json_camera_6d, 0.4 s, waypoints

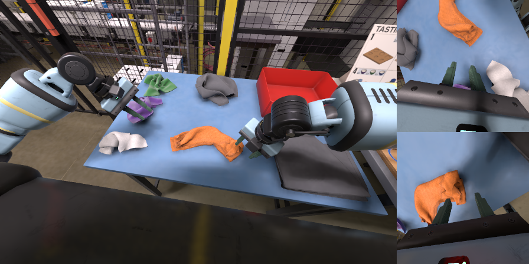R 168 60 473, -14 45 88, 68 69 -24, 55. L -200 -71 491, 50 43 75, -65 76 0, 31. Base. Head 8 54. Camera 500, 0 -58 -81
{"right": {"position": [0.168, 0.060, 0.473], "rotation": [0.719, -0.566, 0.403, 0.679, 0.694, -0.238], "gripper": 0.055}, "left": {"position": [-0.200, -0.071, 0.491], "rotation": [0.570, 0.483, -0.665, -0.649, 0.761, -0.002], "gripper": 0.031}, "base": [0.000, 0.000, 0.000], "head": [0.148, 0.951]}

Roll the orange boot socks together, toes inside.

{"right": {"position": [0.150, 0.072, 0.519], "rotation": [0.719, -0.564, 0.407, 0.613, 0.790, 0.013], "gripper": 0.055}, "left": {"position": [-0.199, -0.071, 0.490], "rotation": [0.569, 0.484, -0.665, -0.649, 0.761, -0.002], "gripper": 0.031}, "base": [0.000, 0.000, 0.000], "head": [0.145, 0.951]}
